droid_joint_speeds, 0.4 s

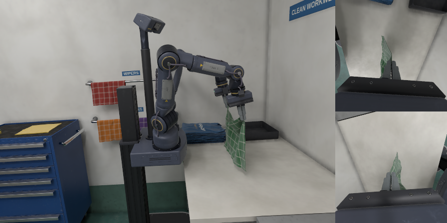R joints 36 9 41 102 -25 62 -78, 444 -265 1131, 21 8 -98, -98 2 -20, 2. L joints -22 22 13 98 -27 61 -44, 444 38 1129, 21 -9 -97, 98 2 20, 2. Torso joints 578. Base. Camera 119 -1312 1420, -3 97 -22, 100 2 -7

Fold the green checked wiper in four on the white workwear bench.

[0.00, 0.06, -0.02, -0.07, -0.03, -0.03, -0.01, 1.00, 0.00, 0.07, -0.01, -0.10, -0.04, 0.00, -0.04, 1.00, 0.000, 0.000, 0.000, 0.000]
